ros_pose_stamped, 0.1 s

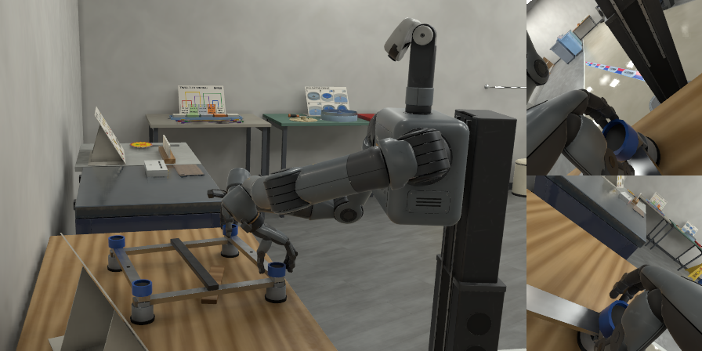R 542 -483 91, 3 -1 -100, 19 -98 2, 62, tips 17 7 123, 27 85 124, 6 86 125, -16 86 121. L 378 -143 93, -3 -3 -100, 97 26 -4, 62, tips 17 -7 123, 27 -86 125, 6 -86 124, -16 -86 121. Base. Camera 403 1437 712, 1 -98 -22, -100 -2 3
right_pose: {position: {x: 0.5420, y: -0.4825, z: 0.0914}, orientation: {x: 0.995, y: 0.095, z: 0.013, w: 0.009}}
right_gripper: {position: 0.0624}
right_thumb: {thumb_x: 0.0166, thumb_y: 0.0069, thumb_z: 0.1235}
right_index: {index_x: 0.0271, index_y: 0.0852, index_z: 0.1244}
right_middle: {middle_x: 0.0056, middle_y: 0.0864, middle_z: 0.1247}
right_ring: {ring_x: -0.0161, ring_y: 0.0862, ring_z: 0.1210}
left_pose: {position: {x: 0.3783, y: -0.1426, z: 0.0934}, orientation: {x: -0.608, y: -0.793, z: 0.020, w: 0.004}}
left_gripper: {position: 0.0625}
left_thumb: {thumb_x: 0.0166, thumb_y: -0.0069, thumb_z: 0.1234}
left_index: {index_x: 0.0271, index_y: -0.0858, index_z: 0.1247}
left_middle: {middle_x: 0.0056, middle_y: -0.0858, middle_z: 0.1245}
left_ring: {ring_x: -0.0161, ring_y: -0.0859, ring_z: 0.1207}
base: {forward: 0.0000, left: 0.0000, turn_left: 0.000}

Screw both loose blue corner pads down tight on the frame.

right_pose: {position: {x: 0.5420, y: -0.4821, z: 0.0963}, orientation: {x: 0.995, y: 0.095, z: 0.013, w: 0.009}}
right_gripper: {position: 0.0627}
right_thumb: {thumb_x: 0.0163, thumb_y: 0.0072, thumb_z: 0.1235}
right_index: {index_x: 0.0269, index_y: 0.0851, index_z: 0.1244}
right_middle: {middle_x: 0.0056, middle_y: 0.0867, middle_z: 0.1247}
right_ring: {ring_x: -0.0160, ring_y: 0.0864, ring_z: 0.1210}
left_pose: {position: {x: 0.3782, y: -0.1422, z: 0.0978}, orientation: {x: -0.608, y: -0.793, z: 0.020, w: 0.004}}
left_gripper: {position: 0.0622}
left_thumb: {thumb_x: 0.0167, thumb_y: -0.0067, thumb_z: 0.1234}
left_index: {index_x: 0.0272, index_y: -0.0854, index_z: 0.1247}
left_middle: {middle_x: 0.0056, middle_y: -0.0857, middle_z: 0.1245}
left_ring: {ring_x: -0.0160, ring_y: -0.0861, ring_z: 0.1207}
